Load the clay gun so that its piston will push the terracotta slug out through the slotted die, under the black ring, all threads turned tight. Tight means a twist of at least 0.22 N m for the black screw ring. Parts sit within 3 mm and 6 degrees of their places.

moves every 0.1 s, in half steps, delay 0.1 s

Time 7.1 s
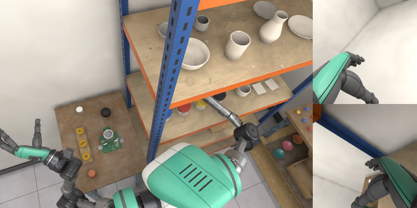C562 R518743403409499458458513590096t515488623i521606624m504606625r487607622l472604602e636769352 L401688326453490588578541547096t515512623i521394624m504394625r487393622l472396602e426786278

hold
Lm500502500
Li498500500m500519499r500511501l500502501
Li496500500m500544485r500542494l502524507
Li495500500m502554462r502563467l506554496
Lm502539457r503549448l507560468
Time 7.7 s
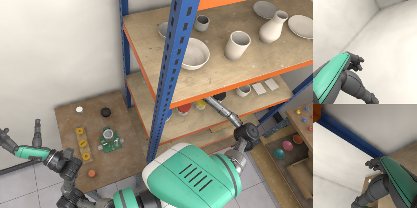C562 R518743403409499458458513590096t515488623i521606624m504606625r487607622l472604602e636769352 L401688326453490588578541547079t515512623i517394624m504441607r488440612l475426609e426786278

Li498500500m502516471r502521458l505536455
Ll501510466
Lm500501494l500499485
Li500501500m500500495r500499495l500499494
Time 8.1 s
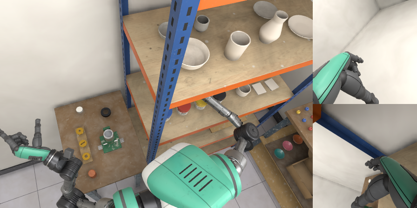C562 R518743403409499458458513590096t515488623i521606624m504606625r487607622l472604602e636769352 L401688326453490588578541547072t515512623i515395624m506457577r490461570l478462562e426786278

R508492492504500502500 L497504503497502501500t500494501i500506501r500499496
R516478483510500502500 L490510509493504501500t500489501i500511501
R530460469520498504500 L483520515486508503500t500488501i500514501
R542444457527496507500 L475528518480512502500t500487500i500514500
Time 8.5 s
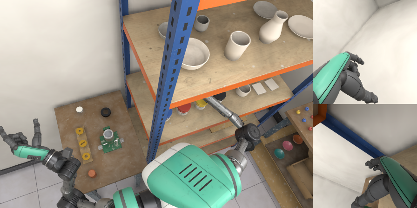C562 R522737399410501457457503590096t515488623i521606624m504606625r487607622l472604602e639768350 L399691329457496590579545541052t515500624i515409625m506457574r490460566l478461560e427787276

R555440443531496509500 L470536524475516502500t500488500i500513500
R565444434533494510500 L468542530473516502500t500487500i500506500
R569456436528494510500 L472548531476516501500t500494500i500505500
R565472445520494509500e547488440 L479550530478514500500t500496500i500504500e505514474
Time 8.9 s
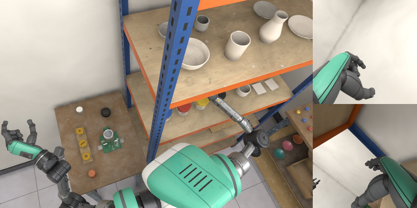C562 R534728388410504456456483588096t515488623i521606624m504606625r487607622l472604602e648766340 L393700334466510593582551525035t515488624i515419625m506457574r490460566l478461560e428790272

R560482451517494507500e537500444 L486552529479512498500t500497500
R563490455515494506500e517540449 L488554528480512496500t500495500i500506500r500500499
R572498459511496505500e502578449 L492560529482512492500t500501500i499500500r500500499
R583506463509498504500e494590443 L495566533481510490500t500497500i500503500
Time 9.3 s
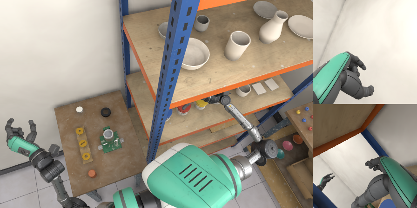C562 R549726377411505454455472585096t515488623i521606624m504606625r487607622l472604602e653772328 L391714341476526594586550508030t515485624i515423625m506457574r490460566l478461560e429793267

R595514464510502502500e487590434 L500576537479510487500t500501500i500498500r500500501
R604522464509504499500e484582426 L504582536479510487500
R608530465509508495500e483572423 L509588536481510483500t500501500
R606532465508510491500e480558429 L511588535483510484500
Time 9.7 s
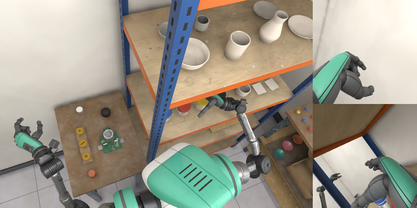C562 R568730371409509458458467585096t515488623i521606624m504606625r487607622l472604602e651789314 L392729348484539591590543497031t515485624i515422625m506457574r490460566l478461560e432797265

R604536464506512485500e481544431 L516590535484508482500
R601538460504512480500 L518590534484506480500
R599542457504514476500 L521588533484506480500
R598544454503516473500 L522588531487504479500
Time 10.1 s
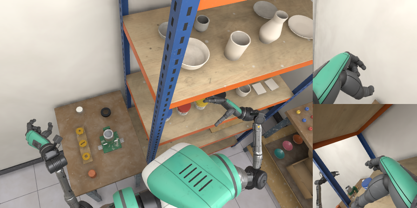C562 R591739362408524470463470588096t515488623i521606624m504606625r487607622l472604602e647797300 L397750356496551586595528487031t515485624i515422625m506457574r490460566l478461560e437802264

R596544454501516472500e488512445 L524590530487504479500
R595546451497518471500e490506446 L524588530489504480500
R593548450495520470500e490502446 L527588529489502480500
R589550449493520471500e490502448 L528584527490502478500
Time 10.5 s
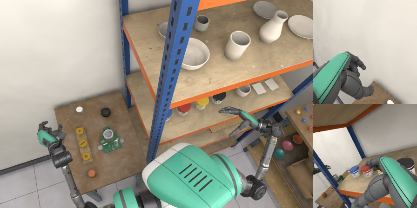C562 R609749352411543482471478593096t515488623i521606624m504606625r487607622l472604602e645799288 L402769362506557582598513484031t515485624i515422625m506457574r490460566l478461560e443807263

R581548452489520474500e492496447 L525576524491502481500
R570544458488518477500e495490446 L521566522492502483500
R553532468492514483500e496490459 L517550516494500489500
R537522479494508489500e496494474 L511534511495500491500
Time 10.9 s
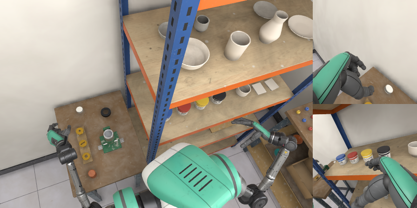C562 R622757345416554489480488597096t515488623i521606624m504606625r487607622l472604602e643798278 L407782366513560579598502483031t515485624i515422625m506457574r490460566l478461560e447811264

R520512489496504494500 L507516505
L501504503
hold
hold
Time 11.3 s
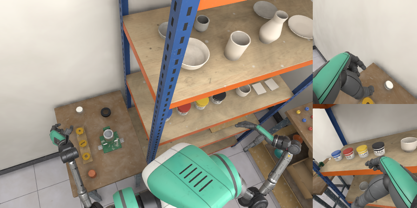C562 R624758344417555489480489598096t515488623i521606624m504606625r487607622l472604602e643797276 L407783366514561578598500482031t515485624i515422625m506457574r490460566l478461560e448811264

hold
hold
L501498498
hold
L500498500
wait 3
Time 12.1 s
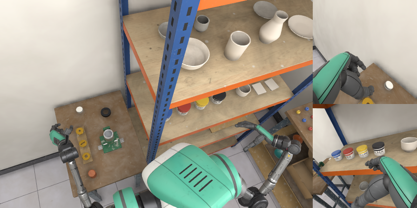C562 R624758344417555489480490597096t515488623i521606624m504606625r487607622l472604602e643797276 L407783366514561578598500482031t515485624i515422625m506457574r490460566l478461560e448811264

R501494498e497504512 L501492498
R502482496502500501500e493506532 L501478498e515488511
R502466496e490496544 L501460498502500501500e525474517
R502452496503500499500e492480544 L501448498e529462519
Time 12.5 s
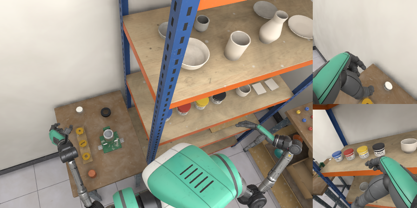C562 R624753343417555490480488597096t515488623i521606624m504606625r487607622l472604602e642798282 L407777366514560579598501482031t515485624i515422625m506457574r490460566l478461560e450808266

R501442498e497468544 L501440498e526452520
R500444500e497462533 L501446498e523450516
R500452500e496462524 L500454500e521452511
R500458500e494464515 L500462500e519456506
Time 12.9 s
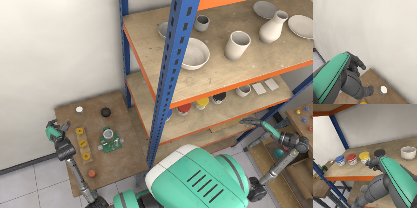C562 R624742343417555490480488597096t515488623i521606624m504606625r487607622l472604602e641790289 L407766366514560579598501482031t515485624i515422625m506457574r490460566l478461560e455798269

R500460500e493464512 L500462500e520456504
R499460502e493462512 L500462500e519454506
R499458502e494462515 L499460502e522454509
R501460503498502499500e492462514 L499464502e524456510
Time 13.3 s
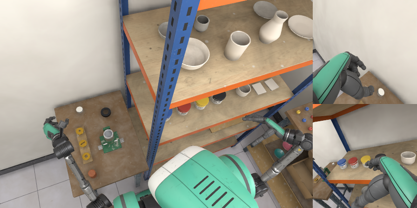C562 R624735343417555490480488597096t515488623i521606624m504606625r487607622l472604602e640782292 L407758366514560579598501482031t515485624i515422625m506457574r490460566l478461560e459789271

R499470502e485466509 L499476502e528458505
R499486502e485482509 L500492500498500499500e526474506
Re491496507 L500502500
hold
